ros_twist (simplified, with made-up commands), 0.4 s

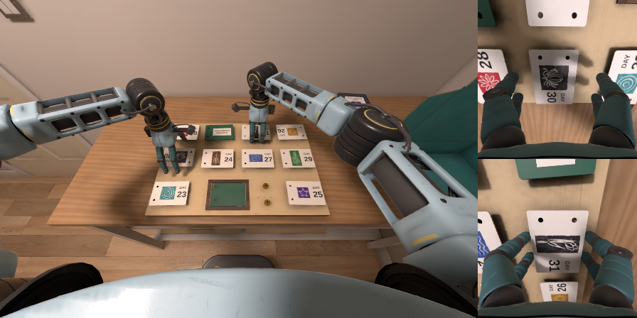R 589 -66 39, 0 0 -100, 100 -2 0, 76, tips 19 -46 131, 19 47 131, -19 46 131, -19 -46 131. L 464 215 64, 0 -1 -100, -100 0 0, 112, tips 19 65 131, 19 -65 131, -19 -65 131, -19 65 131. Base. Head 0 56. Camera 126 1 535, 56 0 -83, 0 -100 0

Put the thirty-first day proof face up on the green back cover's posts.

right_twist: {linear: {x: -0.020, y: 0.007, z: 0.052}, angular: {x: 0.00, y: 0.00, z: 0.00}}
right_gripper: {position: 0.058}
right_thumb: {thumb_x: 0.000, thumb_y: 0.014, thumb_z: 0.000}
right_index: {index_x: 0.000, index_y: -0.023, index_z: 0.000}
right_middle: {middle_x: 0.000, middle_y: -0.021, middle_z: 0.000}
right_ring: {ring_x: 0.000, ring_y: 0.022, ring_z: 0.000}
left_twist: {linear: {x: 0.000, y: 0.000, z: 0.000}, angular: {x: 0.00, y: 0.00, z: 0.00}}
left_gripper: {position: 0.112}
left_thumb: {thumb_x: 0.000, thumb_y: 0.000, thumb_z: 0.000}
left_index: {index_x: 0.000, index_y: 0.000, index_z: 0.000}
left_middle: {middle_x: 0.000, middle_y: 0.000, middle_z: 0.000}
left_ring: {ring_x: 0.000, ring_y: 0.000, ring_z: 0.000}
cmd_vel: {linear: {x: 0.000, y: 0.000}, angular: {z: 0.000}}
head: {pan: 0.00, tilt: 0.00}
